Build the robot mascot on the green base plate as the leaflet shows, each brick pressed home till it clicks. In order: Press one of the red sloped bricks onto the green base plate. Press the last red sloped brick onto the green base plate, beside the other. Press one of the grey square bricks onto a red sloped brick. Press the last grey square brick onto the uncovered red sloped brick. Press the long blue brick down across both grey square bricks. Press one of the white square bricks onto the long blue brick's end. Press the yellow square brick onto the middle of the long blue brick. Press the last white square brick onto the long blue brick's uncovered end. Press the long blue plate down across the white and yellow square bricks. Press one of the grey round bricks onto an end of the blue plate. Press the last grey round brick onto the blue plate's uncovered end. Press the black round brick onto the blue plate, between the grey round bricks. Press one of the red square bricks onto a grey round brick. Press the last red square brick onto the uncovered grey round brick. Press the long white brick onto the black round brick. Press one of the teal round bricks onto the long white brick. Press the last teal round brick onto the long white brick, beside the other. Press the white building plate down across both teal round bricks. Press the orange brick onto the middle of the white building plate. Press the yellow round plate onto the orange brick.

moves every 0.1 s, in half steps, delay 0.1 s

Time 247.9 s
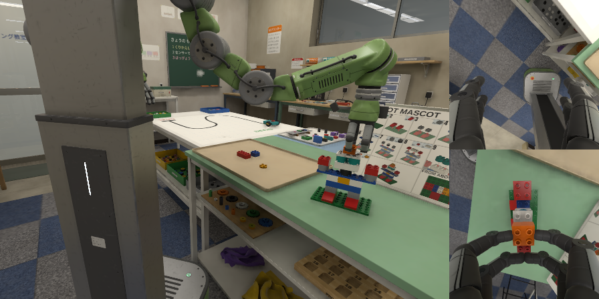C517 R595549413500600499557501582025t519479630i518520631m482507626r482494626e522506430 L393530547500600500596500473126t518574647i518426647m482426647r482574647e381494476

R494500501
R492502500
R491502498
R495502495
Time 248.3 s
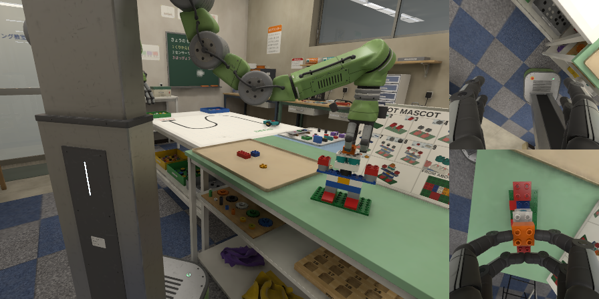C517 R594550413500600499557500582025t519479630i518520631m482507626r482494626e522506430 L393530547500600500596500473126t518574647i518426647m482426647r482574647e381494476

R499502494
R501502496
R504500499
R502500502
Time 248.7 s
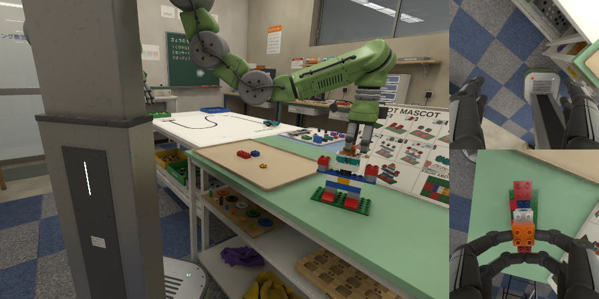C517 R595550412500600499557501582025t519479630i518520631m482507626r482494626e522506430 L393530547500600500596500473126t518574647i518426647m482426647r482574647e381494476

R499502504
R496504503
R494510499
R494514499500500502500
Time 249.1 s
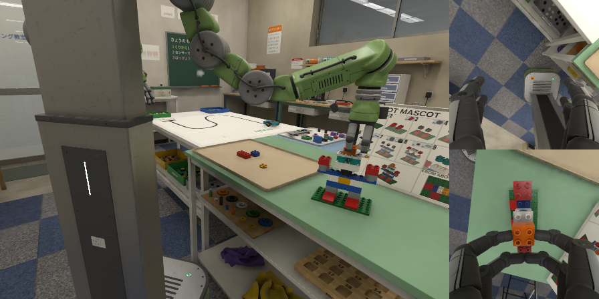C517 R595550413500600499557500582025t519479630i518521631m482507626r482494626e522506430 L393530547500600500596500473126t518574647i518426647m482426647r482574647e381494476

R492520500
R492524500
R492524500500500502500
Rt500515494
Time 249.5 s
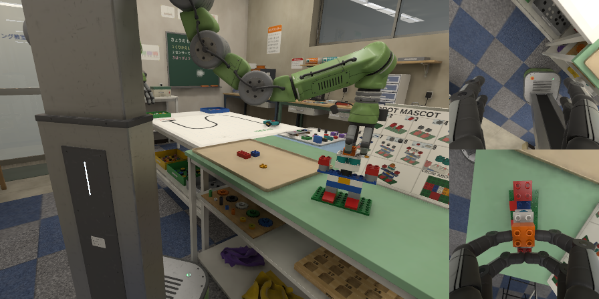C517 R595551413499600500557500582026t519479629i518521630m482507626r482494626e522506430 L393530547500600500596500473126t518574647i518426647m482426647r482574647e381494476

Rt500512495i500480491m500492495r500508495
R494512501t500504499i500492498m500497499r500503499
R496502501500500498500t500499500i500499501m500501500r500499500
R496498501t500498500i500500501
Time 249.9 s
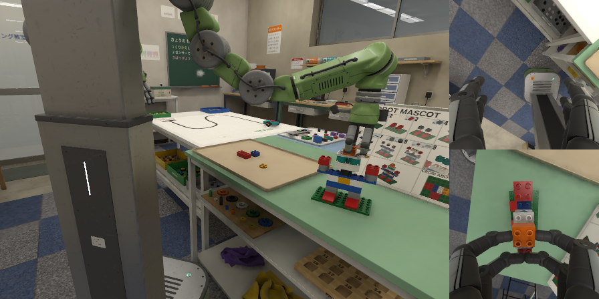C517 R595551413499600500558500582027t519478629i518521630m482507626r482494626e523506430 L393530547500600500596500473126t518574647i518426647m482426647r482574647e381494476

R496494499t500498500i500502501m500502500r500498500
Rt500498500i500502500m500503500r500497500
Rt500495500i500505499m500508501r500492501
Rt500492501i500511501m500518503r500482503
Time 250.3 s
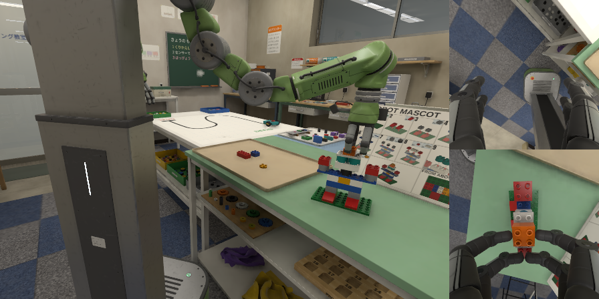C517 R595551413500600500558500582032t519476629i518524630m482509626r482491626e522507430 L393530547500600500596500473126t518574647i518426647m482426647r482574647e381494476

Rt500495501i500509501m500517503r500483503
R500494500t500499501i500504500m500513503r500487503
R500478500i500499500
R496458503t500501501i500497500r500497501
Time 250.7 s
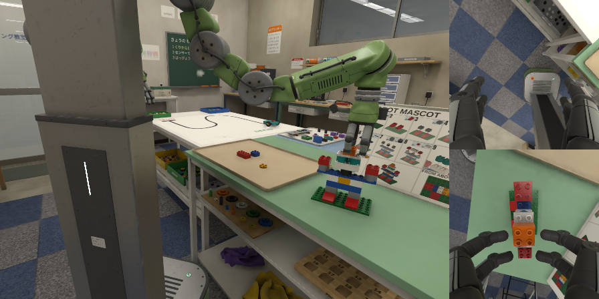C517 R595550413500600500557500582046t519470630i518532631m482527630r482473630e522506430 L393530547500600500596500473126t518574647i518426647m482426647r482574647e380494476

R485444517
R471442537500502500500
R450466565
R436498587500504502500
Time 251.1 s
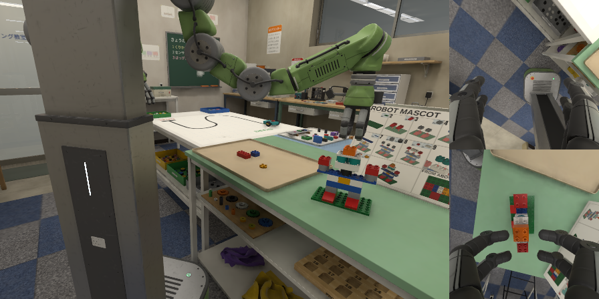C517 R591539418501600500558500581043t519471631i518529631m482528630r482472630e521504432 L393530547500600500596500473126t518574647i518426647m482426647r482574647e381494476

R428524597500504502500
R428538597500504502500
R430548594500504502500
R431554592500504502500
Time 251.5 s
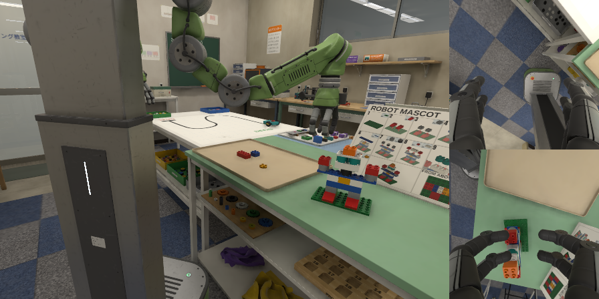C517 R576544438501600499560500580042t519471631i518529631m482528630r482472630e506509440 L393530547500600500596500473126t518574647i518426647m482426647r482574647e381494476

R431558590502504502500
R432562586502504502500
R431564584502504502500
R433564581500504502500
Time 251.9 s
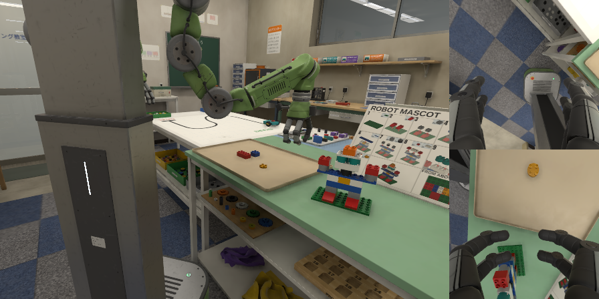C517 R562557456500600499563501578042t519471631i518529631m482528630r482472630e492519444 L393530547500600500596500473126t518574647i518426647m482426647r482574647e381494476

R438560574
R444556567502502500500
R452548557504504499500
R460538545
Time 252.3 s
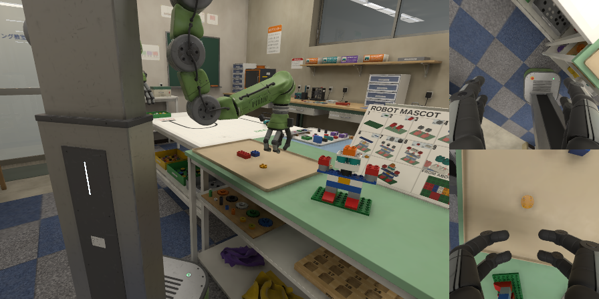C517 R550569472500600499564501577042t519471631i518529631m482528630r482472630e482524445 L393530547500600500596500473126t518574647i518426647m482426647r482574647e381494476

R470528533
R478520523
R488510513
hold
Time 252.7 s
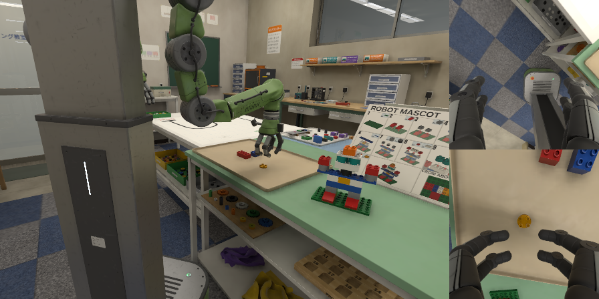C517 R544575479500600499565501576042t519471631i518529631m482528630r482472630e477525443 L393530547500600500596500473126t518574647i518426647m482426647r482574647e381494476

Re500476500
R500498498500500500500
hold
R500500498
hold
R500502498
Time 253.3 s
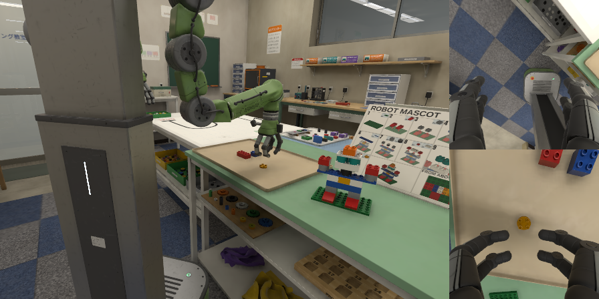C517 R544575479500600499565501576042t519471631i518529631m482528630r482472630e477526443 L393530547500600500596500473126t518574647i518426647m482426647r482574647e381494476

R500520498
R500540498502500500500
R500550498
R498548498
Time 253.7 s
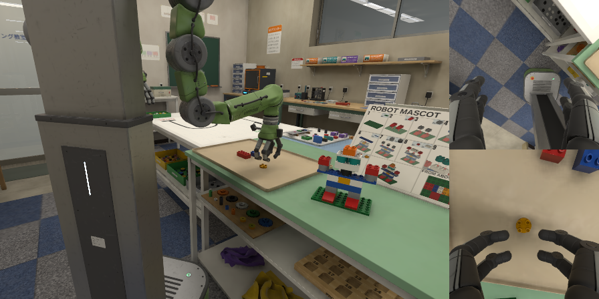C517 R544581479500600500565500576042t519471631i518529631m482528630r482472630e477526443 L393530547500600500596500473126t518574647i518426647m482426647r482574647e381494476

R498538498
R498526498
R500518498
R500512498t500504499i500497499m500498500r500503500
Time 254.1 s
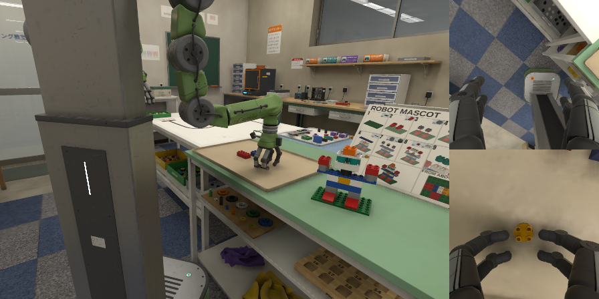C517 R544589479500600500565500576042t519471631i518529631m482528630r482472630e476526443 L393530547500600500596500473126t518574647i518426647m482426647r482574647e381494476

Rt500506499i500495499m500495500r500505500
Ri500495500
Rt500503500i500495500m500495500r500505500
Ri500495500m500496500r500505500
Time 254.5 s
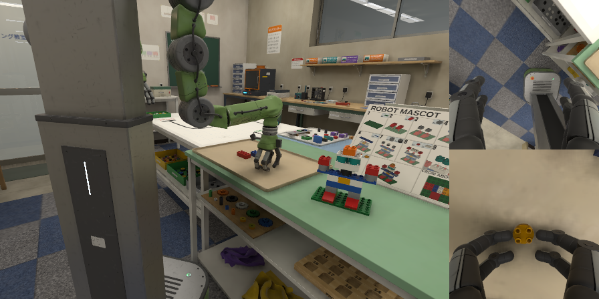C517 R544590479500600500565500576032t519476630i518525630m482524630r482476630e476526443 L393530547500600500596500473126t518574647i518426647m482426647r482574647e381494476

Rt500502500i500495500m500496500
Rt500498500i500499500m500499500r500500501
Rt500500499i500497499m500498499r500502499
Rt500502499i500496498m500496499r500504498
Rt500503499
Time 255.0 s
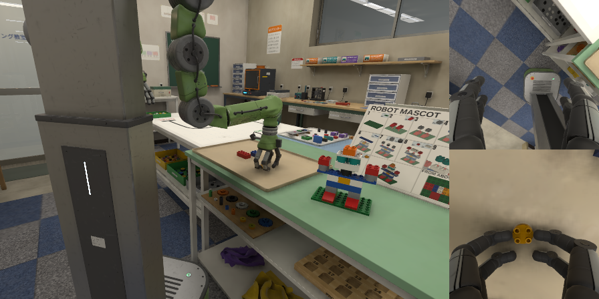C517 R544590479500600500565500576029t519476630i518521630m482520630r482480630e476526443 L393530547500600500596500473126t518574647i518426647m482426647r482574647e381494476

Rt500505499i500495498m500495499r500505499
Ri500494499
Rm500497499r500503500
R500498498t500504499
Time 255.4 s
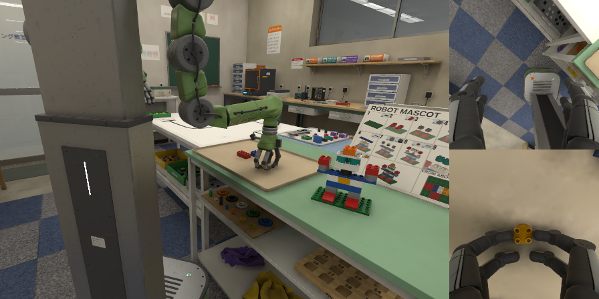C517 R544590479500600500565500576026t519478630i518520630m482515629r482485629e476526443 L393530547500600500596500473126t518574647i518426647m482426647r482574647e381494476

R500488498
R500474498t500503499i500496498m500501500r500499500
R505450493t500502499i500497499m500502501r500498501
R511432483t500501499m500503501r500497501
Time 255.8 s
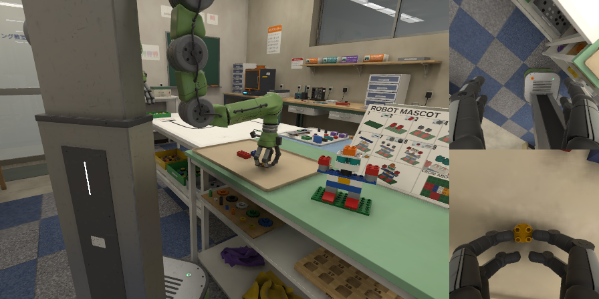C517 R544586479500600500565500576025t519478631i518520631m482514628r482486629e476526443 L393530547500600500596500473126t518574647i518426647m482426647r482574647e381494476

R527422462500498500500i500498499
R545420440t500501500m500502501r500498501
R560422422498496502500m500502501
R569426416498496500500i500499500
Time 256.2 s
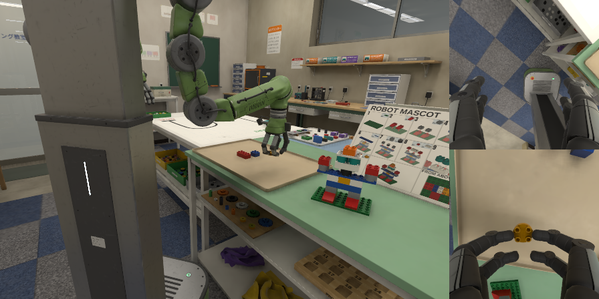C517 R551570470500600501564499577025t519478631i518519631m482517629r482483630e479525444 L393530547500600500596500473126t518574647i518426647m482426647r482574647e381494476

R574430415498496500500t500501500
R576430415498496500500r500499500
R576428415498496500500
R575430417498496500500t500500499
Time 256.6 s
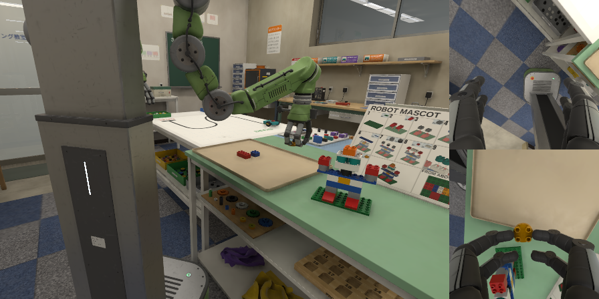C517 R567555452500600501562500579025t519478631i518520631m482518630r482483630e493520444 L393530547500600500596500473126t518574647i518426647m482426647r482574647e381494476

R577432417500496500500i500499499
R579438416500496498500t500502499i500497499m500498500r500502500
R577448419498496498500t500503500
R574462423498496498500t500504499i500496498m500497499r500503499
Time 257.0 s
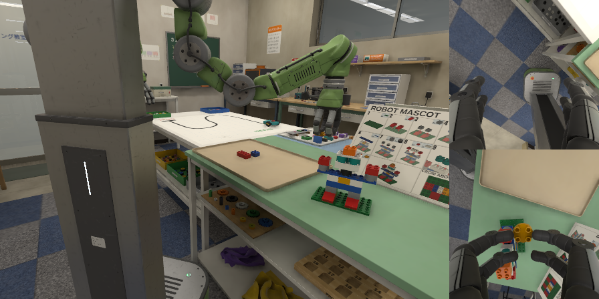C517 R585541433499600501559500581025t519478631i518520631m482517630r482483630e514506439 L393530547500600500596500473126t518574647i518426647m482426647r482574647e381494476

R566478435t500503499i500496498
R556488446500498498500t500502499i500496499m500499500r500501500
R541494459i500497499m500501500r500499500
R527498472m500501501r500499501
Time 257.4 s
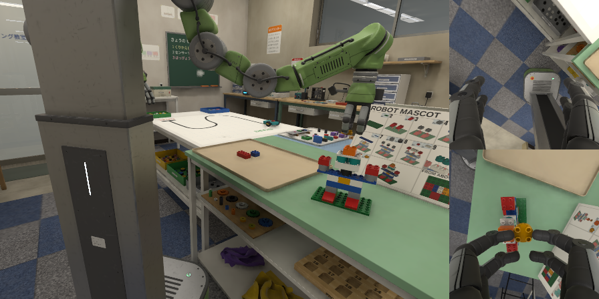C517 R597538422499600501558500582025t519478631i518520631m482515629r482485630e525501434 L393530547500600500596500473126t518574647i518426647m482426647r482574647e380494476

R513500485
Rm500501501
Rt500501499r500499500
hold
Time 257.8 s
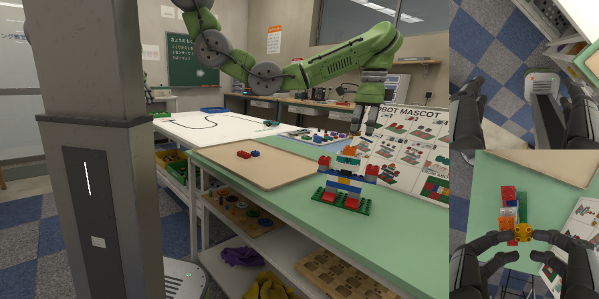C517 R600538420499600500558500582025t519478631i518520631m482516630r482484630e528500432 L393530547500600500596500473126t518574647i518426647m482426647r482574647e380494476

R496498499i500498499
R487500486500498498500t500501500
R478500472m500501500
R473500467
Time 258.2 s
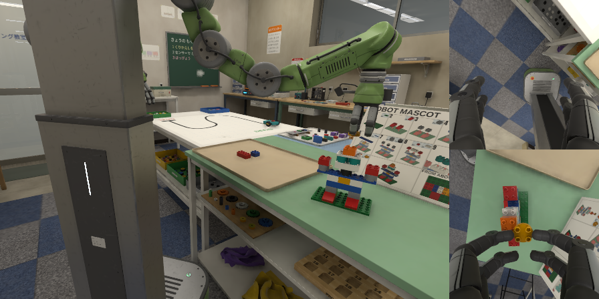C517 R599539418500600500557500582025t519478631i518519631m482517630r482483630e527501432 L393530547500600500596500473126t518574647i518426647m482426647r482574647e381494476

R473500469500498500500
R482514481
R494524493
R498528500
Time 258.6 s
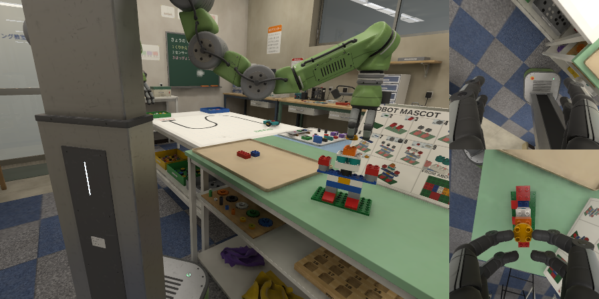C517 R594541413500600500556500583025t519478631i518519631m482517630r482483630e524502430 L393530547500600500596500473126t518574647i518426647m482426647r482574647e381494476

R500524500
R500516500
R500506500
R496500503
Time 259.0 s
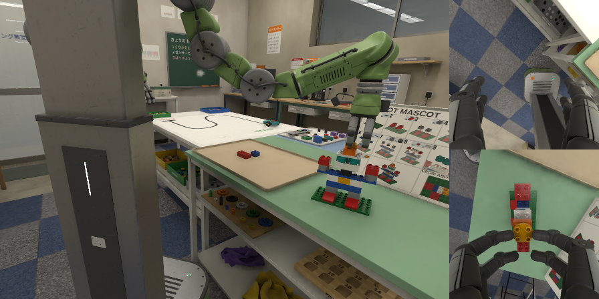C517 R595545413500600500556500583025t519478631i518519631m482518630r482483630e523505430 L393530547500600500596500473126t518574647i518426647m482426647r482574647e381494476

R495500503
R492500500
R493500495
R497500495
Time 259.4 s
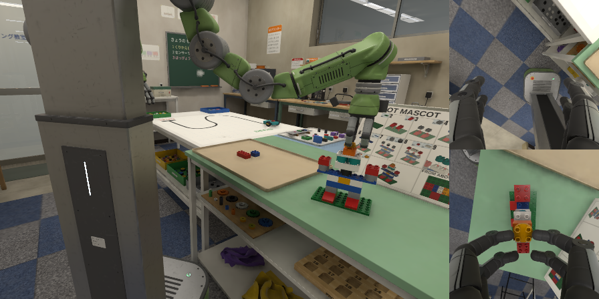C517 R594546413500600500556500583025t519478631i518520631m482518630r482483630e522505430 L393530547500600500596500473126t518574647i518426647m482426647r482574647e381494476

R501500494
R503498495
R502498500
R501498504
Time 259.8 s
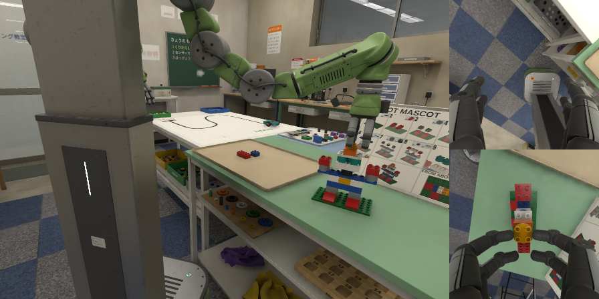C517 R595546412500600500556500583025t519478631i518519631m482518630r482483630e523505430 L393530547500600500596500473126t518574647i518426647m482426647r482574647e381494476

R499498506
R496500503
R495502497
hold
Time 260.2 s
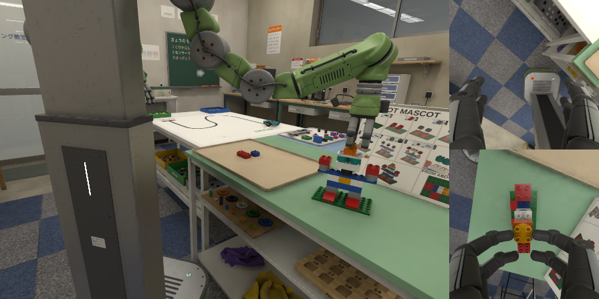C517 R595546413500600500556500583025t519478631i518520631m482518630r482483630e523505430 L393530547500600500596500473126t518574647i518426647m482426647r482574647e381494476

R495500497i500498500
hold
hold
Rt500503498i500496499m500498499r500502499
R498502500t500508496i500490496m500491496r500508496
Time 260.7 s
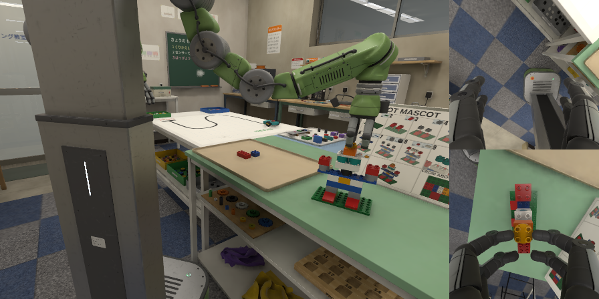C517 R595546413500600500556500583025t519478631i518520631m482517630r482483630e523505430 L393530547500600500596500473126t518574647i518426647m482426647r482574647e381494476

R498504500t500513493i500482491m500484491r500516491
R496506501t500517491i500476486m500481488r500519488
R496512501m500487492r500513492
R496518501m500491495r500509496
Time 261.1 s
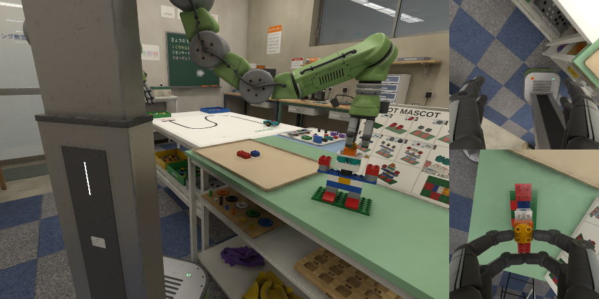C517 R595546413500600500556500583025t519479631i518520630m482506624r482494624e523505430 L393530547500600500596500473126t518574647i518426647m482426647r482574647e381494476

R494522501500502502500
R492524502t499516491
R494524501
R494522501t500512494i500480491m500493496r500506496
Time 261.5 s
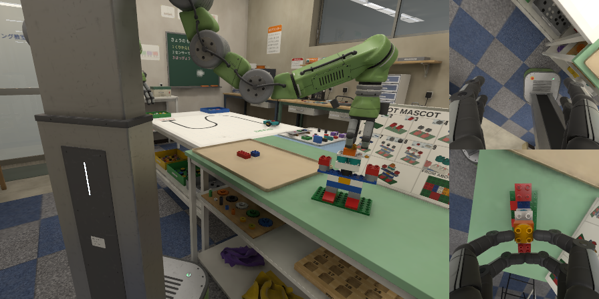C517 R595547413500600500557500582026t518479629i518521630m482507625r482495625e523505430 L392530547500600500596500473126t518574647i518426647m482426647r482574647e381494476

R496512501t501505499i500492498m500497499r500502499
R498504500498498498500t501500501i500500501m500501500r500499500
R498498500t500499500i500501501
R498496500t500498500i500502501m500502500r500498500
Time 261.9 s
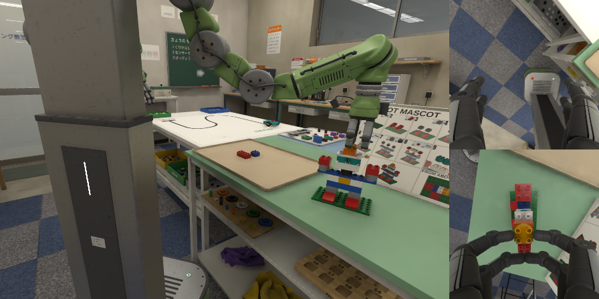C517 R595547413500600500556500583026t519479630i518521630m482508626r482494625e523506430 L393530547500600500596500473126t518574647i518426647m482426647r482574647e380494476

R498496500t500497500i500503501m500502500r500498500
R498494498t500494500i500506500m500508501r500492501
Rt500491500i500511500m500517503r500482503
Rt500495501i500508500m500517504r500482504
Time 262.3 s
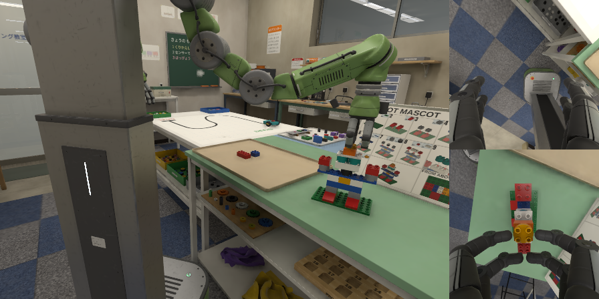C517 R595546413500600499556500583035t519474630i518525631m482512626r482489626e523506430 L393530547500600500596500473126t518574647i518426647m482426647r482574647e381494476

R498496500t500497501m500514503r500485504
R498480500t500495504i500507507m500513507r500486507
R496460501t500493507i500508509m500512509r500488509
R479444506i500505506
